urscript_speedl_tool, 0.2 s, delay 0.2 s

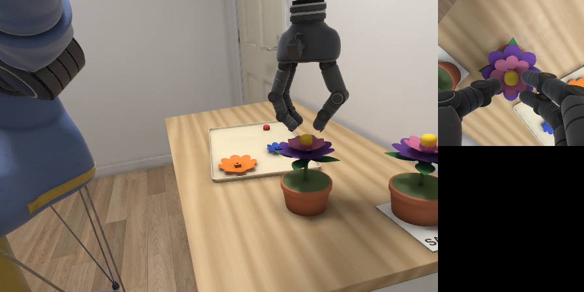R 150 202 569, -1 100 -1, -83 0 56, 26, tips 0 -25 176, 15 23 178, -15 23 178. Camera 400, -4 39 92, 99 11 0

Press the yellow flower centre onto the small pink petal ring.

speedl(in_tool([0.063, 0.123, -0.118, 0.00, 0.00, 0.00]), a=5)
rq_move(182)
set_thumb([0.000, -0.067, 0.000])
set_index([0.000, 0.066, 0.000])
set_middle([0.000, 0.067, 0.000])
